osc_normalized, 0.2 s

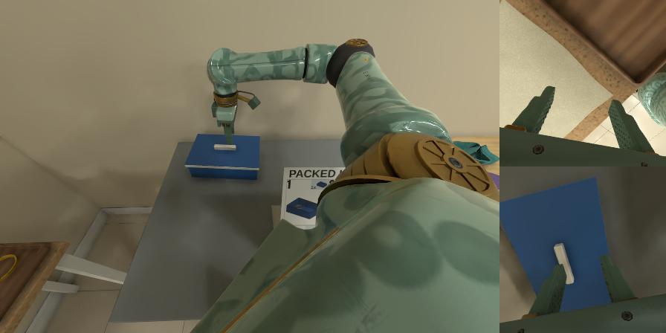R 479 -361 197, 1 0 -100, -61 79 -1, 44. L 445 619 113, 1 0 -100, -35 -94 0, 70. Base. Head -49 49. Camera 123 -59 558, 44 -50 -75, -75 -66 0

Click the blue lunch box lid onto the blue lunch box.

done
